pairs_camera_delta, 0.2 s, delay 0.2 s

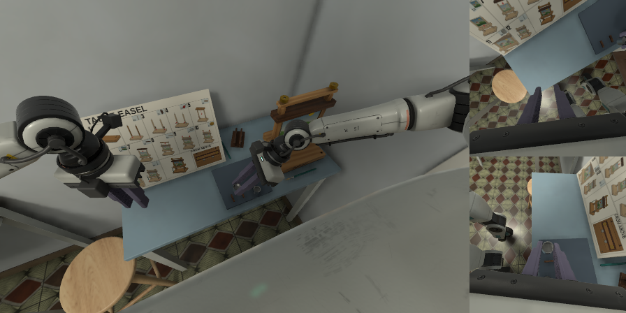R 11 101 587, -55 60 59, -21 -78 59, 26. L -248 114 447, 0 61 79, 100 0 1, 30. Base. Head -23 53. Camera 1351, 0 -61 -80

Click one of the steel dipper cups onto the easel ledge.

R: position x=-15 y=-8 z=-11 rotation rx=+0.0 ry=+2.1 rz=+2.5 grip=-26 | base forward=+0 left=+0 turn_left=+0.0
